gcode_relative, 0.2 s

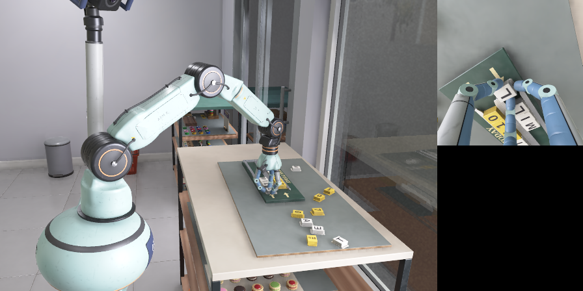R 562 225 40, 0 0 -100, -45 89 0, 26, tips 0 -22 147, 14 8 145, -20 13 147. Base. Camera 102 -1073 658, 19 93 -31, 98 -20 1

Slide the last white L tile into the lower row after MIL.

G91 G1 X0.0 Y0.0 Z0.0 A0.0 B0.0 C0.0 S30.9
M100 (thumb) 0.0 -5.4 -0.1
M100 (index) 2.9 1.9 0.0
M100 (middle) -4.2 4.2 0.0
